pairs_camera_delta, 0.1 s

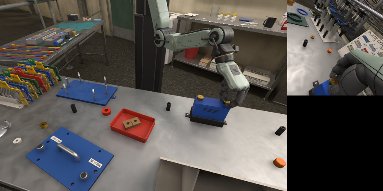R 352 22 614, -2 78 62, 37 58 -73, 16, tips 19 37 148, 31 72 149, 8 72 150, -14 50 70. Camera 518, 2 -79 -62

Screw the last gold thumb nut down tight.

position x=+0 y=+1 z=+1 rotation rx=-0.1 ry=+2.4 rz=+1.9 grip=-15 thumb thumb_x=+3 thumb_y=+25 thumb_z=-9 index index_x=-2 index_y=-11 index_z=-4 middle middle_x=-1 middle_y=-12 middle_z=-6 ring ring_x=+0 ring_y=+1 ring_z=-2
